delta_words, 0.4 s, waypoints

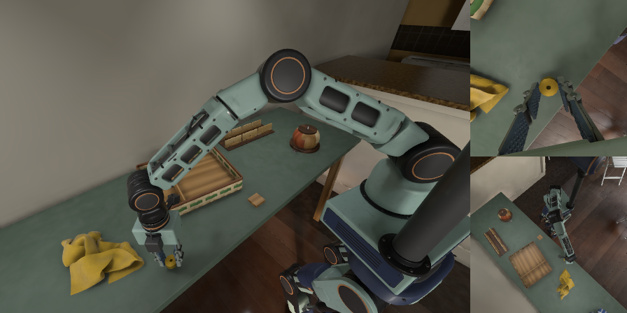R -190 592 309, -1 100 1, 100 1 0, 34. Base. Camera 643, -1 60 80, 100 1 0

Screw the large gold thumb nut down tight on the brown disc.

R right 15 up 101 away 14 tipaway 0 close 8 B500500500
